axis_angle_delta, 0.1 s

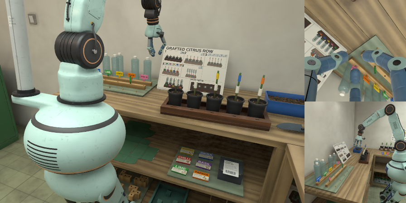R 485 -82 275, 21 -4 -98, -27 96 -9, 28, tips 0 -22 147, 19 11 147, -19 11 146. Base. Camera -594 -481 474, 86 33 -39, 36 -93 2

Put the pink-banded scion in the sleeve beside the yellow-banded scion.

position: 0.9 5.3 -1.0; rotation: 0.11 -0.05 0.99 6.0; gripper: 2.8; thumb: 0.0 0.0 0.0; index: -0.1 0.0 0.0; middle: 0.0 0.0 0.0
base: 0.0 0.0 0.0
